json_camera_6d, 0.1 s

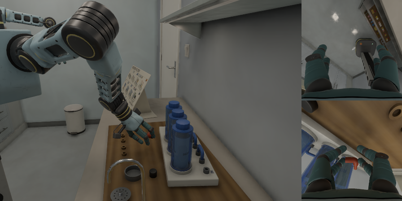R -18 152 774, 55 71 44, -66 4 75, 22, tips 18 -19 131, 19 19 131, -19 23 132, -19 -23 132. L -593 -244 1202, 0 95 31, 84 17 -52, 112, tips 19 66 131, 19 -66 131, -19 -66 131, -19 66 131. Base. Camera 470, 0 -95 -32
{"right": {"position": [-0.018, 0.152, 0.774], "rotation": [-0.521, 0.698, -0.490, -0.656, 0.039, 0.754], "gripper": 0.022, "thumb": [0.018, -0.019, 0.131], "index": [0.019, 0.019, 0.131], "middle": [-0.019, 0.023, 0.132], "ring": [-0.019, -0.023, 0.132]}, "left": {"position": [-0.593, -0.244, 1.202], "rotation": [0.544, -0.266, 0.796, 0.839, 0.168, -0.517], "gripper": 0.112, "thumb": [0.019, 0.066, 0.131], "index": [0.019, -0.066, 0.131], "middle": [-0.019, -0.066, 0.131], "ring": [-0.019, 0.066, 0.131]}, "base": [0.000, 0.000, 0.000]}

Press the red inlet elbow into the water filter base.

{"right": {"position": [-0.006, 0.147, 0.780], "rotation": [-0.014, 0.630, -0.777, -0.718, 0.534, 0.446], "gripper": 0.023, "thumb": [0.018, -0.019, 0.131], "index": [0.019, 0.020, 0.131], "middle": [-0.019, 0.013, 0.129], "ring": [-0.019, -0.013, 0.129]}, "left": {"position": [-0.593, -0.244, 1.202], "rotation": [0.544, -0.266, 0.796, 0.839, 0.168, -0.518], "gripper": 0.112, "thumb": [0.019, 0.066, 0.131], "index": [0.019, -0.066, 0.131], "middle": [-0.019, -0.066, 0.131], "ring": [-0.019, 0.066, 0.131]}, "base": [0.000, 0.000, 0.000]}
